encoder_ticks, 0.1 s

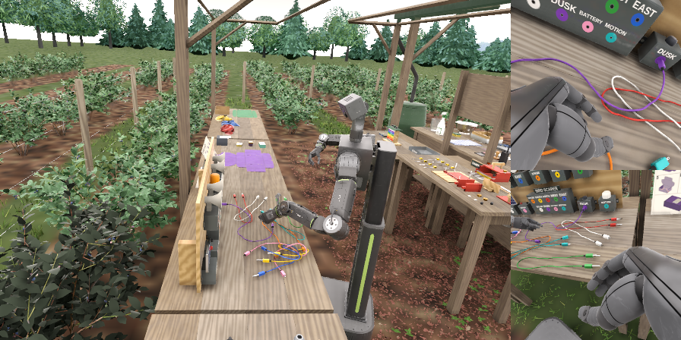R joints 102 118 -111 114 132 -72 -13, 269 -377 1022, -36 67 -65, 93 33 -17, 21, tips 12 23 105, 18 56 105, 3 57 105, -10 57 102, -23 58 92. L joints -3 49 -25 118 20 -41 116, 472 188 865, 38 -78 -50, -72 -59 37, 12, tips 12 -22 104, 13 -56 105, 5 -36 62, -8 -34 55, -18 -33 50. Torso joints 761. Base. Camera 108 1770 1739, 24 -90 -35, -96 -28 5
3214,3391,783,3346,3548,1233,1898,21,12,23,105,18,56,105,3,57,105,-10,57,102,-23,58,92,2012,2600,1760,3392,2279,1583,3368,12,12,-22,104,13,-56,105,5,-36,62,-8,-34,55,-18,-33,50,761,0,0,2048

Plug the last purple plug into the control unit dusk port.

3214,3391,784,3347,3548,1233,1898,21,12,22,105,18,56,105,3,57,105,-10,57,102,-23,58,92,1958,2713,1738,3405,2241,1712,3261,11,13,-22,104,13,-57,105,5,-36,62,-8,-34,54,-18,-33,50,761,0,0,2048
